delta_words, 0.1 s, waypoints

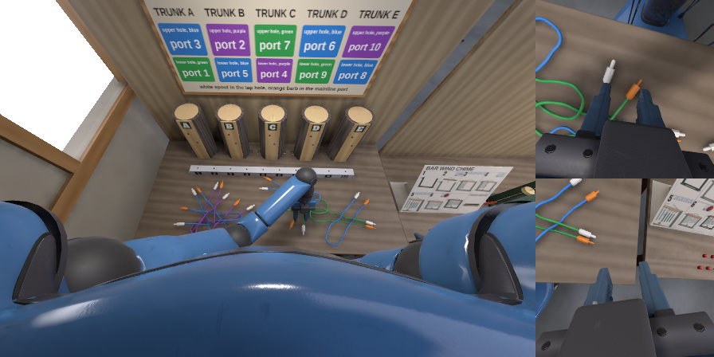R 549 643 117, 22 84 50, 91 -36 20, 36. L 142 767 217, 2 92 -39, -100 1 -4, 35. Base. Head 0 62. Camera 1738, 0 88 47, 100 0 0

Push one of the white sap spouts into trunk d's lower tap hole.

R right 0 tipaway 0 L right 30 down 40 near 4 tipnear 7 cw 10 tipleft 1 B501500500 E500497
